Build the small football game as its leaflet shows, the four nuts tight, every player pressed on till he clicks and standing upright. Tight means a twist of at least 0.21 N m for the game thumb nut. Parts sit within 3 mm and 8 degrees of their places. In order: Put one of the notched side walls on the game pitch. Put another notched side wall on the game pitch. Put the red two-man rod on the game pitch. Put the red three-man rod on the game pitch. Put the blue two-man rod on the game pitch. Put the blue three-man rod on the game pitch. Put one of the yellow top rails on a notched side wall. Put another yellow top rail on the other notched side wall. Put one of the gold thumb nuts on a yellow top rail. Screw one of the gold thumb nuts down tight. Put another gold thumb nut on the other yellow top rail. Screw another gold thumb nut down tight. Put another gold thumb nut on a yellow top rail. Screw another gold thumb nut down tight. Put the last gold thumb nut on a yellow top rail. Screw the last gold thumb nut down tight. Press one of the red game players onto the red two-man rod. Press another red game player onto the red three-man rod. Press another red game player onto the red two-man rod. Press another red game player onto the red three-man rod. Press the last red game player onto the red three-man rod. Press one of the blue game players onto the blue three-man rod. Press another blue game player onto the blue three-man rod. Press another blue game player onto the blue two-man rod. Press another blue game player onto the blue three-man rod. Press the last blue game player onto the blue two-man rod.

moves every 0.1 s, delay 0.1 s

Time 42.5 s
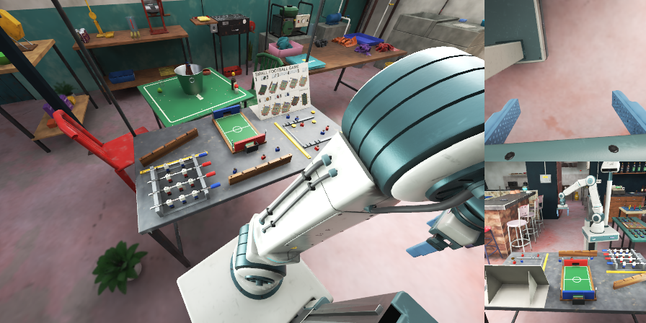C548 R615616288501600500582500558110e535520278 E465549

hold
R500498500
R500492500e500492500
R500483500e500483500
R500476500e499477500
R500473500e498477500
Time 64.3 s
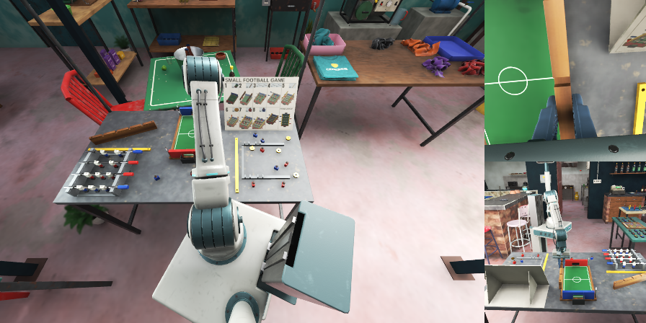C556 R448670435500600501600500503016e471565363 E433556

hold
R500504499
R500509499
R500516500
R500520500
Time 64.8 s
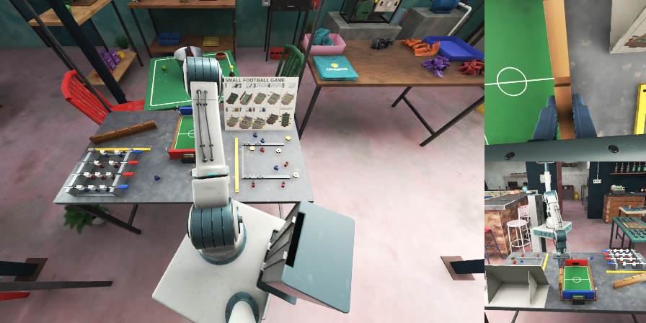C556 R448671435500600501600500503016e471566363 E433556

R500522500
R500523500
R500522500
R500522500
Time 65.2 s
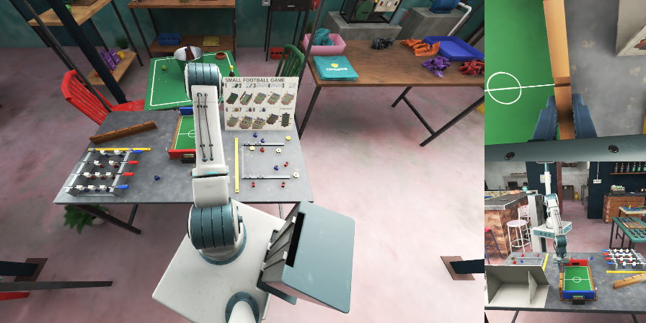C556 R448680435500600501600500503016e470571366 E433556

R500517500
R500513499500500500518
R500506499
hold
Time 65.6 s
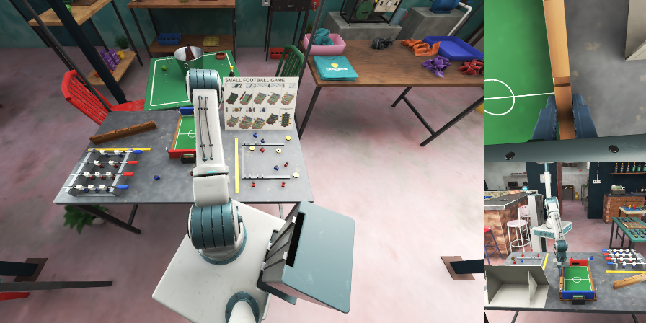C556 R448688435500600501600500503030e469576367 E433556

hold
R500500500
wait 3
R500494500
R500486500
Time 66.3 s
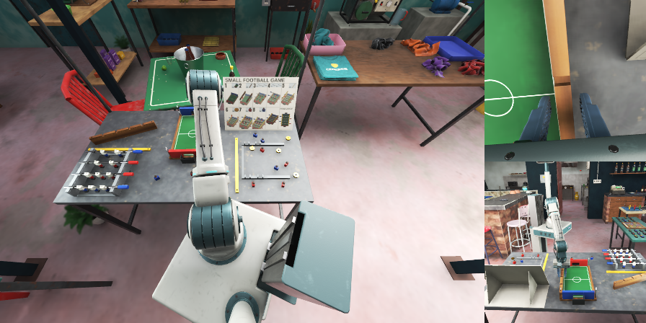C556 R448689435500600501600500503034e469576368 E433556

R500473500
R500466500
R500468500
R500478500
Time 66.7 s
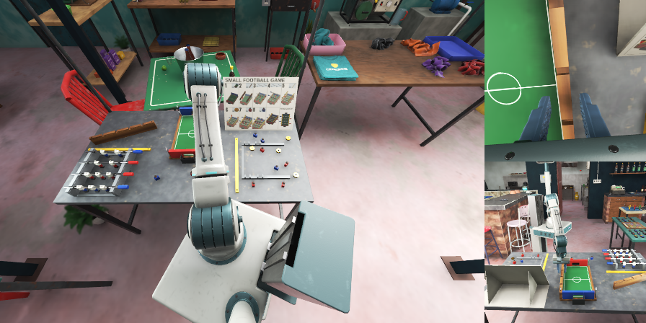C556 R448678435500600501600500503034e470570365 E433556

R500489500
hold
hold
hold
B503500500
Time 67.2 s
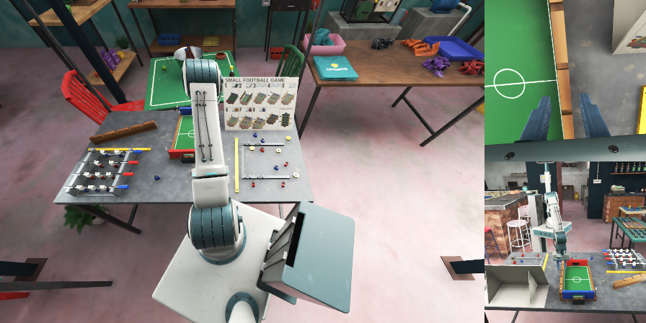C556 R448674435500600501600500503034e470567364 E433556

B511500500
B524500500
B537500501
B549500501
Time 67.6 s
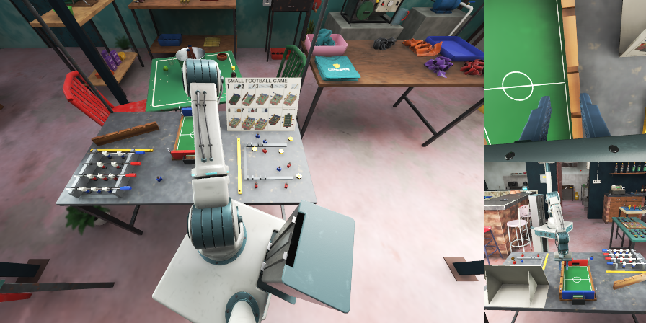C556 R448673436500600501600500503034e471567363 E433556

B558500501
B565500501
B568500501
B569500501
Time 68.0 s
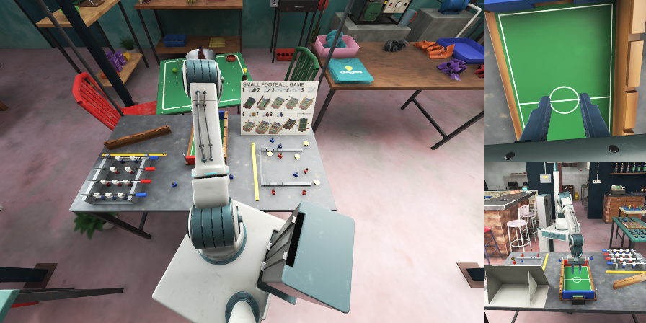C556 R448674435500600501600500503034e473567362 E433556

B568500501
B564500501
B557500501
B547500501
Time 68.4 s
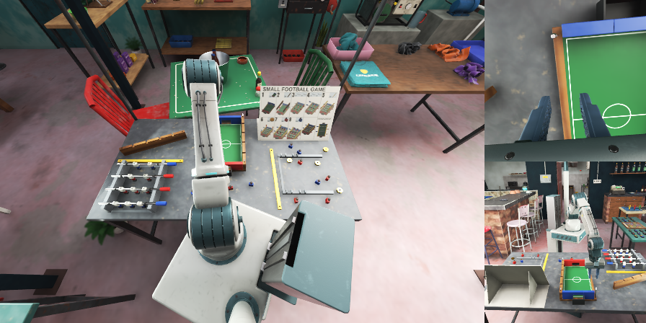C556 R448674435501600501600499503034e473567362 E433556

B536500501
B523500500
hold
hold
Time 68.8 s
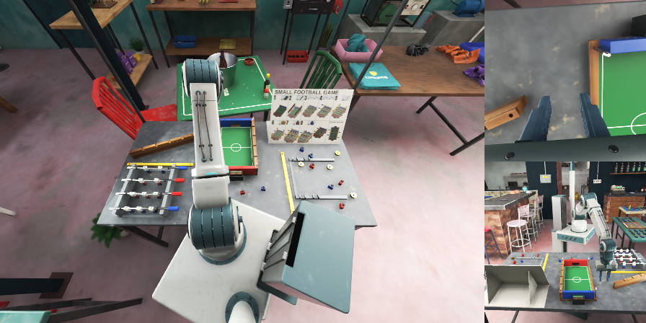C556 R449674435501600501600499503034e471567363 E433556

hold
R493500497500504500503 B501500500
R482500493500509500500
R467500486500517500500
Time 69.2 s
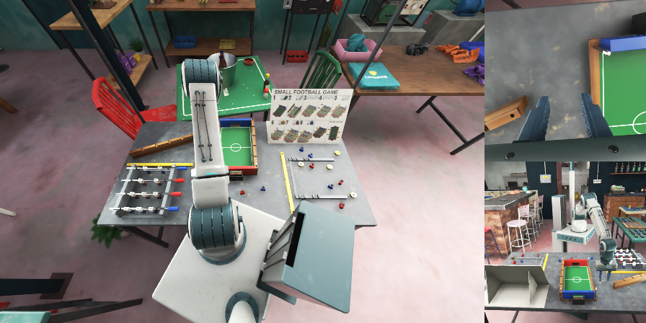C556 R446674435500600501600500500037e469567364 E433556

R456499481500524500500
R447499478500529500500
R443500476500531500500
R442500475500532500500
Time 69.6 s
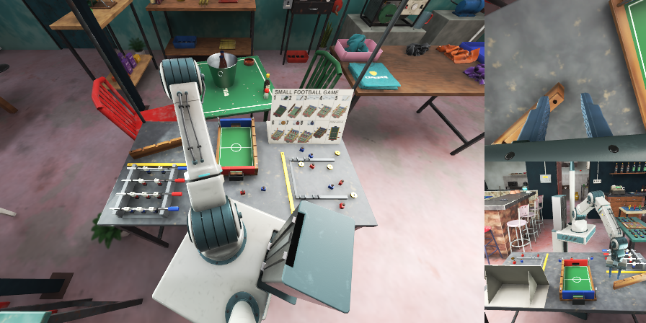C556 R428674427500600501594500466037e458565360 E433556

R442500475500532500500
R441500476500532500500
R441500476500532500500
R444501477500531500500
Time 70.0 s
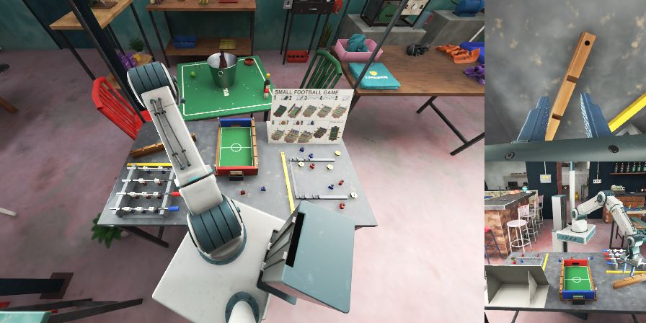C556 R404674417500600500570500429037e441565353 E433556

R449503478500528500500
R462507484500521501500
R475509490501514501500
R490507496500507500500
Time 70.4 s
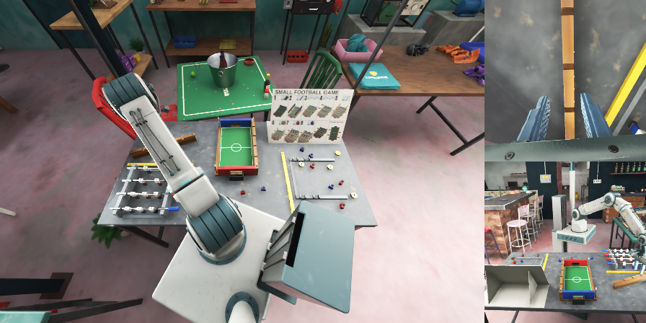C556 R386675409500600500541500409037e427569346 E433556

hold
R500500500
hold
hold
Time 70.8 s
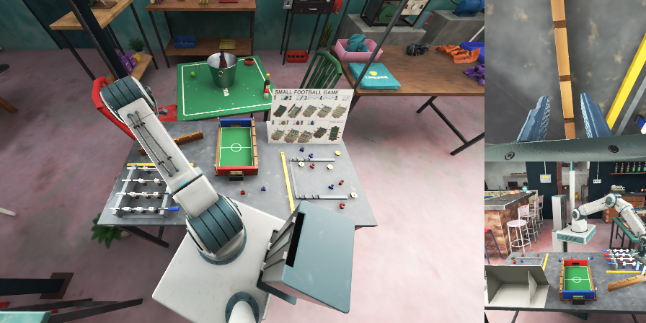C556 R384677408500600500538500407037e425570345 E433556

hold
R494507497
R489515495
R486524493e493516502
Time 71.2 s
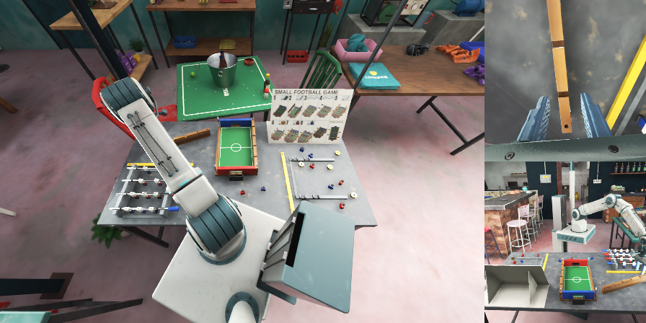C556 R382678407500600500538500408037e424571345 E433556

R488527494501500500500
R493528496
R497525498
R500519500
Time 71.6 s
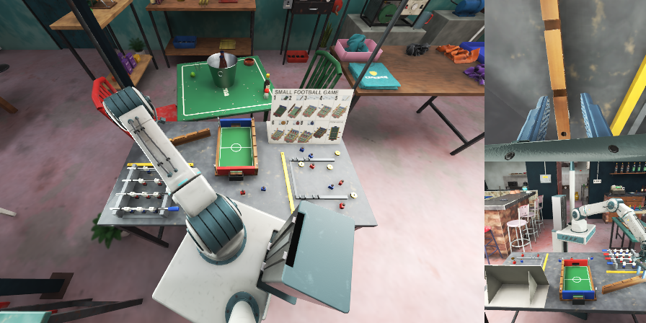C556 R379689405500600501538501408037e421578346 E433556

R500512500
R500505501
R500502500
hold
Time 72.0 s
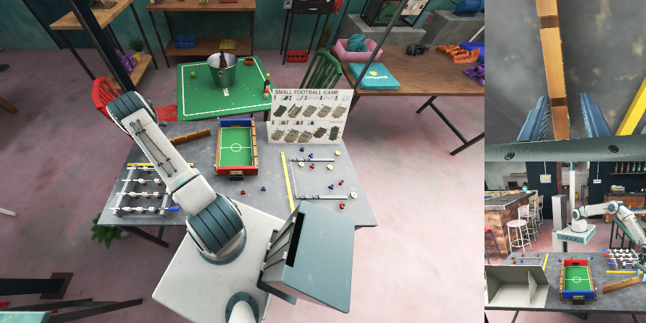C556 R379693406500600501538501408037e420582347 E433556

R500500500500500500471
hold
hold
hold
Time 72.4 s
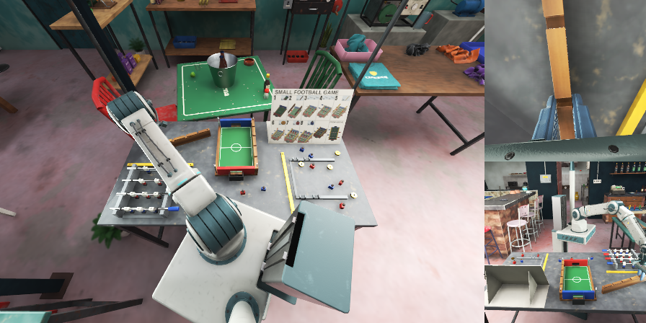C556 R379693406500600501538501408016e420582347 E433556

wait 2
R500493499
R501485499
R506471500500498500500
R514459501500495499500
